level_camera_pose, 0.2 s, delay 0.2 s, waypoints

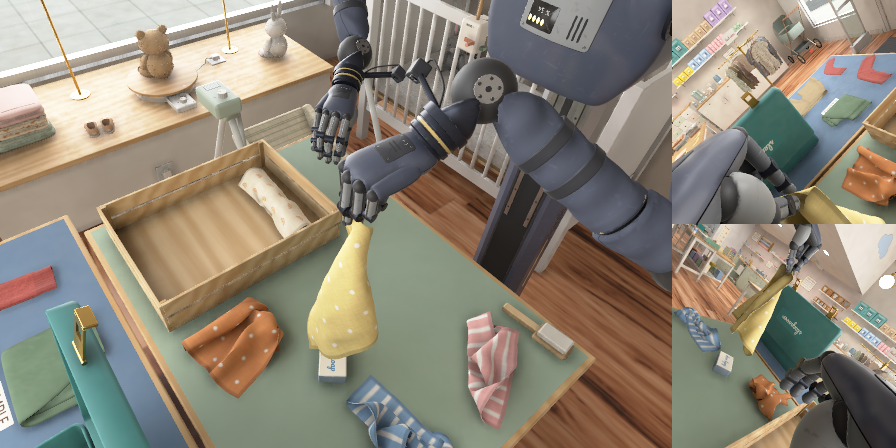R 24 590 759, -12 89 -45, -22 -46 -86, 67, tips 15 6 124, 21 88 125, 4 88 126, -13 88 122, -27 90 109. L 36 441 434, -21 97 -9, 90 23 37, 0, tips 14 -38 125, 17 -51 126, 6 -45 63, -10 -43 56, -22 -42 51. Base. Camera 1604, 2 72 69, 100 -3 0
R506647440488589455478454414067t500500500i500500500m500500500r500500500l500500500 L509610358479597491590523537000t500500500i500500500m500500500r500500500l500500500 B500500500

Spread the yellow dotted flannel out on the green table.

R508652440491584447488446417067i500501500 L515611372475597496596526514000t502482493i504519492l501500501 B500500501
